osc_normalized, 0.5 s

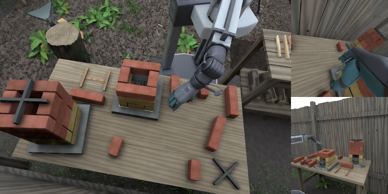R 537 -383 235, -1 1 -100, 33 -94 -1, 69, tips 15 6 122, 21 89 123, 4 89 123, -12 90 120, -28 91 104. Base. Camera 825 -642 990, -42 12 -90, 19 98 4

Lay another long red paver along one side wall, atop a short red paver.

[0.290, 0.474, -0.178, -0.016, -0.001, -0.554, -0.48, 0.000, 0.000, 0.000, 0.000, 0.000, 0.000, 0.000, 0.000, 0.000, 0.000, 0.000, 0.000, 0.000, 0.000, 0.000, 0.000, 0.000, 0.000]
